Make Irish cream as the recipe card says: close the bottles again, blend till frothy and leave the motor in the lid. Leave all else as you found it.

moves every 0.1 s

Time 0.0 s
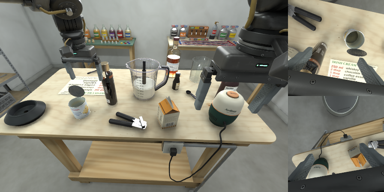C539 R548551296500600500400500509110e607486274 L443569359500600500400500509110e413494303 E505539

hold
R500499500 L500498500
R500495500e500495500 L500495500e500495500
R500490500e500490500 L500490500e500490500
R500484499e500484500 L500485500e499484500
R500480499e500480500 L500480499e500480500
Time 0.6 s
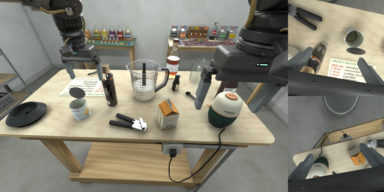C539 R548550296500600500400500509110e607486274 L443569359500600500400500509110e413494303 E505539

R500476500e500477499 L500475499e501477499
R500474500e499476498 L500473500e502476499
R500474500e499476498 L500474500e501477499
R500476500e500477500 L500477500e500478500
R500477500e500477500 L500477500e500477500
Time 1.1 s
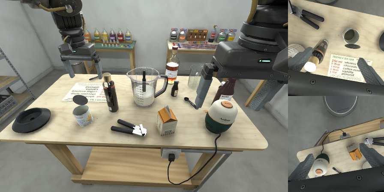C539 R548549296500600500400500509110e607485274 L443567359500600500400500509110e413493302 E505539

R500477500e500477500 L500477500e500477500
R500476500e500477500 L500476500e500477500
R500478499e500478501 L500479499e500478500
R500478500e500478500 L500478500e500477500
R500479500e500478500 L500479500e500478500
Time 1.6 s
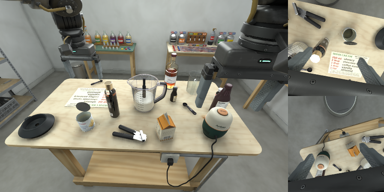C539 R548549296500600500400500509110e607485274 L442567359500600500400500509110e413493302 E505539

R500478500e500478500 L500477500e500478500
R500479500e500479500 L500479500e499479500
R500478500e500479500 L500478500e500479500
R500479500e500479500 L500479499e500479500
R500478500e500478500 L500478500e500478500
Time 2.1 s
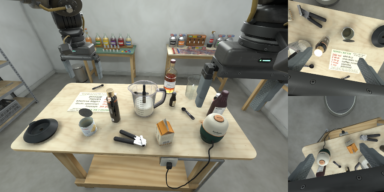C539 R548549296500600500400500509110e607485273 L442567359500600500400500509110e414493302 E505539

R500479499e500478500 L500479500e499478500
R500478499e500478500 L500478500e500478500
R500479500e500479501 L500479499e500479500
R500479500e500479501 L500479500e500479500
R500478500e500478500 L500478500e500478500
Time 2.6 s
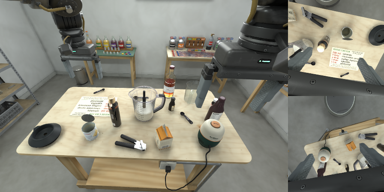C539 R548549296500600500400500509110e607485274 L442567359500600500400500509110e413493302 E505539

R500478500e500478500 L500478500e500478500
R500480500e501479501 L500480499e499479500
R500483500e501481502 L500483500e498480501
R500488499e502485503 L500488500e498485502
R500493500 L500493500
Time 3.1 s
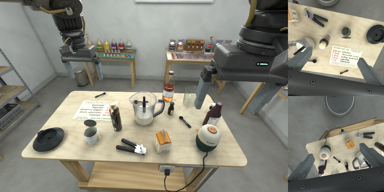C539 R548551296500600500400500509110e607486275 L443569359500600500400500509110e413494303 E505539

hold
hold
hold
hold
E500502
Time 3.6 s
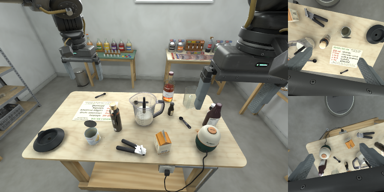C539 R548551296500600500400500509110e607486274 L443569359500600500400500509110e413494303 E505539

E500514
E500532
E500542
E500535
hold
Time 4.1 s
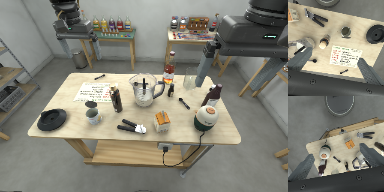C547 R548547298500600500400500509110e607482276 L443565361500600500400500509110e413490304 E505548

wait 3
L500500500
hold
L500500500500501500500
R502502503501504501500e505499496 L500501499501505500500
R503505507503510503500e510499491 L499504498502512501500
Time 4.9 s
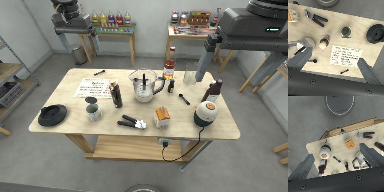C549 R548547299499600501401499510110e608482276 L443565361500600500401500511110e413490305 E505549

R505510513506521507500e518500486 L499509495504524502500
R506514518509530510500e523503482 L499515491506535503500
R507516522510537513500e528510487 L500518487507542503500e474504492
R508517524509539516500e530519495 L500520486508546504500e472508493
R509518527508541518500 L501519487509547505500e471512496
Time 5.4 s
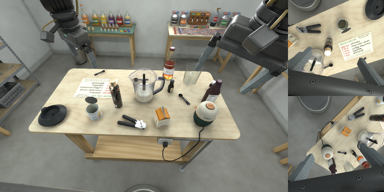C548 R551554308486597518421478557110e619486270 L442573356498599512425491565110e403491302 E505549

R512519528507541518500 L501519489510546506500e474513496
R516518529506540519500 L503516491510545507500e478510495
R519518529505540521500 L504515492510545508500e479514498
R522519529504540522500 L505512493512545509500e480515499
R525519530503540522500e527536501 L504511496513544510500
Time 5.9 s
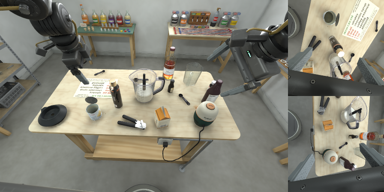C548 R559563323475587541488455588110e634500270 L444581352502595530497470595110e392498300 E505549

R528519533503540523500e526537499 L503509500514544512500
R530520533503539524500e524536496 L503508503514542513500
R532520534503539525500e522534494 L503506506515541514500
R534520533503538525500e519533494 L502504508517540515500
R533520532503538526500e515531495 L500502512519539517500
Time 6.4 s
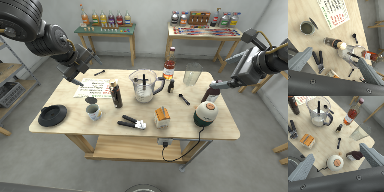C548 R575574340476574563564463567110e645518268 L445585353511586550568457559110e384503298 E505549

R531520530504537526500 L498500515520537518500
R525519528504536525500 L495499519520535520500
R518517524504532523500 L493497522521533521500
R511515519504524518500 L491498524522531522500e476531495
R507512514503515511500 L489499523521527522500e474536494
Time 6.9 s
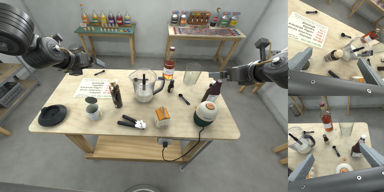C548 R586583353489562578598496517110e648530270 L443584363520570569597478494110e374514297 E505549

R504506508 L490500516517520518500e480529494
R502501503501502501500 L494501508512513512500
L498501502507506506500
R501500499500500500500
hold
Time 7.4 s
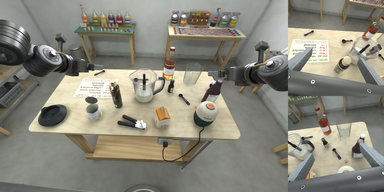C548 R588585355491560579599500511110e648531271 L440585368522560577596500472110e368523295 E505549

hold
R499500500
B503500500
B513500500
B528500500
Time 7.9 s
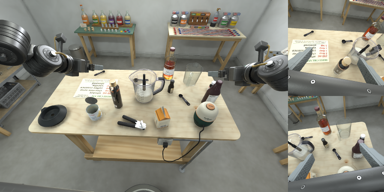C548 R588584355491560579599500511110e648531272 L440584368523560577596500472110e368523296 E505549

B543500500
B554500500
L501504509 B561500499
B560500499
B556500499
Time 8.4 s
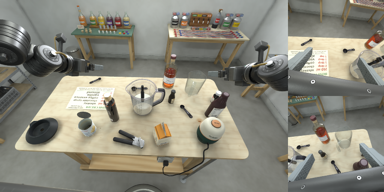C549 R588585354491561579599500511110e648531269 L440585368522560576596500472110e368523293 E505549

B547500500
B534500500
B518500500
B506500506
B500500521
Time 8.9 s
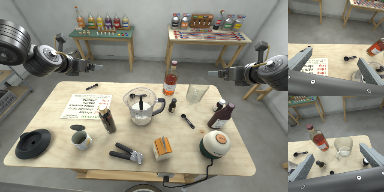C549 R588585354491561579599500511110e648531269 L440585368522560576596500472110e368523293 E505549

R498497495 L498497494 B499500540
L497499497500500500500 B499500555
L496502502 B500500560
R497501504 B500500555
B501500541
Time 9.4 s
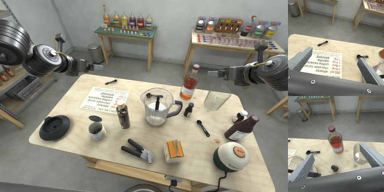C549 R587585355491561579599500511110e648531271 L440585368522560576596500472110e369523294 E505549

B500500521
R505499496 L504497497
L505498498
hold
hold
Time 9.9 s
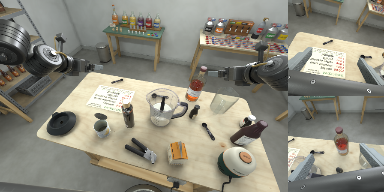C548 R587585355491560579599500511110e647531271 L440584368522560577596500472110e367523295 E505549

hold
hold
hold
hold
hold
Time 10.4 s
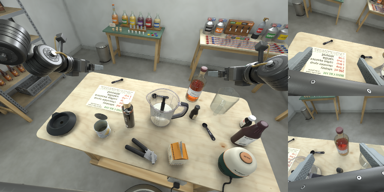C548 R588585355491561579599500511110e648531271 L440585368522560577596500472110e368523295 E505549

hold
R499507504501499501500
R497516508501497502500
R497532515503495505500
R497543521506494507500
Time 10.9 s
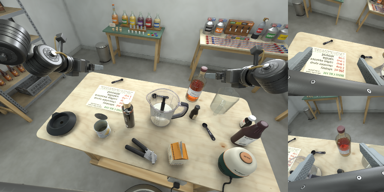C548 R587591358486559580599503515110e650538271 L441585368522560577596500472110e369523295 E505549

R499553524509496508500
R500555525512499507500e500554500
R500557525514504504500e493553509
R500556523514508501500
R501556522513512497500
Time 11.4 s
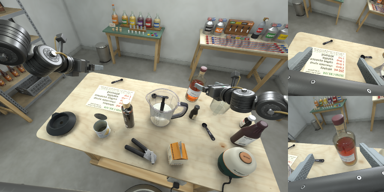C548 R586618371483541589599508515110e648564274 L440585368522560577596500472110e368523295 E505549

R503551520511515495500
R503538515507514495500
R502524510504511496500
R501509505503506497500
hold
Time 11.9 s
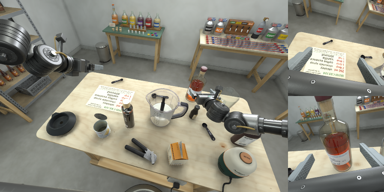C549 R587635377504531595600500496110e636583282 L440585368522560577596500472110e368523295 E505549

hold
hold
R500501500
hold
hold
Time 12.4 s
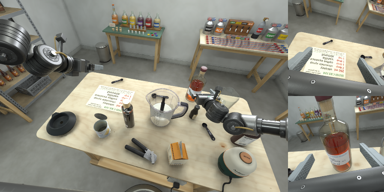C548 R587635377504531595600500496110e636584282 L440585368522560577596500472110e368523295 E505549

hold
R500500501
R500500501
hold
hold
R500501505
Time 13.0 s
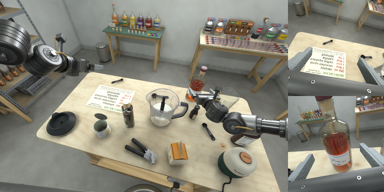C548 R587635378504531595600500496110e636584282 L440585368522560577596500472110e368523295 E505549

R501503511
R502507522e490499512
R502510530
R501511534
R501511532
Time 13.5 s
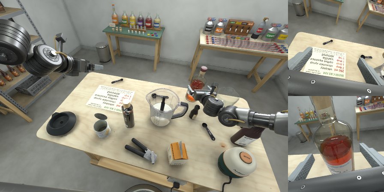C548 R588639389504531595600500496110e630584288 L440585368522560577596500472110e368523295 E505549

R502508526
R501506519
R501504512
R500502507
R500501504
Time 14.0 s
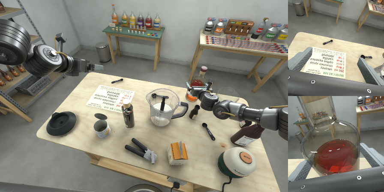C548 R588642399504531595600500496110e625587292 L440584368522560577596500472110e368523295 E505549

R500500501
hold
R501499499500500500492
hold
R500500500
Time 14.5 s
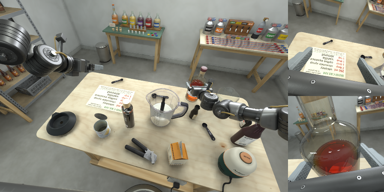C548 R589642399504531595600500496102e624587292 L440585368522560577596500472110e368523295 E505549

R500500500500500500492
hold
R500500500500500500492
hold
R499500500500500500492
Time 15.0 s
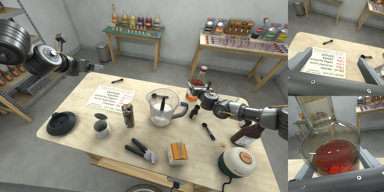C548 R589642399504531595600500496087e624587292 L440585368522560577596500472110e368523295 E505549

hold
hold
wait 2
R499494499 L507497500499501501500
R498487499500499499500 L517494500497503502496
R496472499500496498500 L534488500494506503500
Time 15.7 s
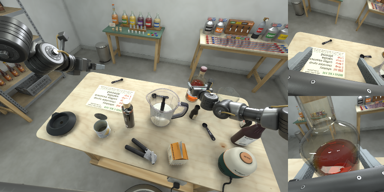C549 R588642398504532595600499496087e625586292 L444584368523562575595501470110e371520296 E505549

R492456499502490496500 L547483498491508504484
R475447493503480492500 L556479495489509504500e550463523
R460446487504470487500 L560480493488509503488e553465520
R448447484504465485500 L561480494488509502500e553470518
R446450483504464484500 L559482494489508501489e552477516
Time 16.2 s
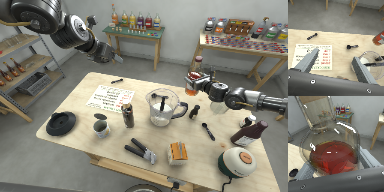C549 R574621395474532591593483533087e633570291 L471575367529576558590499456082e394505307 E505549

R444451483504463484500 L559482495490507501500
R447452482504463484500 L560483495491505500490
R451452481504465485500e491455512 L560482495492504500500e531494508
R456453481504468486500e486455513 L561480494493504500493e555489506
R466463486504477489500e487465511 L559479496494503500500e559486501
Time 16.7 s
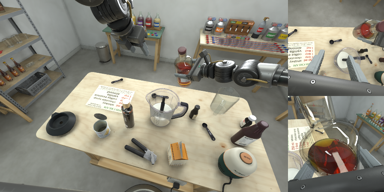C549 R549600385434541563550461578087e631548295 L502566365533584542585492449054e422497313 E505549

R477472491504485493500e489477508 L560477498495503500500
R490485494 L557478499495503500500
R498491498 L552478501497502500500
L539482501498501499500
L525488501499501499500
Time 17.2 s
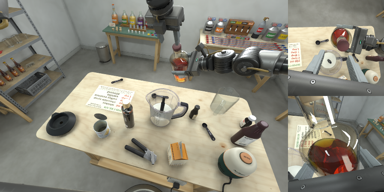C549 R543594383429543555537456582087e628543297 L529556365535588534583488446054e449494311 E505549

R498495498501500499500 L509493500
hold
hold
hold
hold
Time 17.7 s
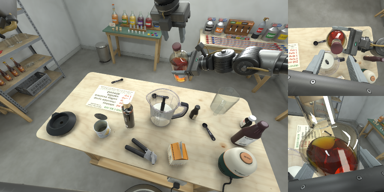C549 R543594384429544555536456582087e629543297 L532554366535587533583487446054e453494310 E505549

hold
hold
R501495497 L499498497
R500494496 L499498496
hold
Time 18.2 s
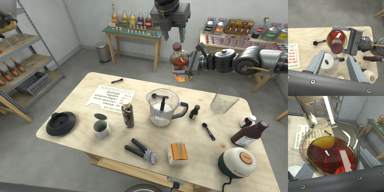C549 R543594383429544555537456582087e629542296 L532554365535587533583487446054e453494310 E505549

hold
hold
hold
L501503501
L503507503
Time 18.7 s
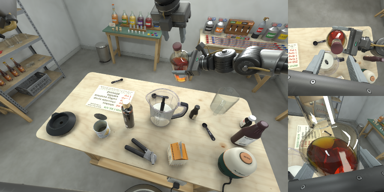C549 R543593383429544555537456582087e629542296 L532555366535587533583487446054e453494310 E505549

L507512505
L510515507
L510517507
L507515505
L504512502
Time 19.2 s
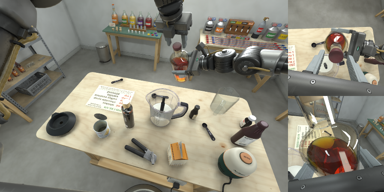C549 R543594383429544555537456582087e629542296 L537562370535588533583487445054e458499313 E505549

L501507500
L500503499
hold
hold
L499498498500500500492
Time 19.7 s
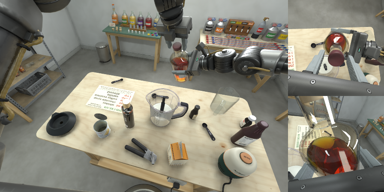C549 R543593383429544555537456582087e629542296 L537565370535587533583487445054e459501314 E505549

hold
hold
L499499498
L499499498500500500492
hold
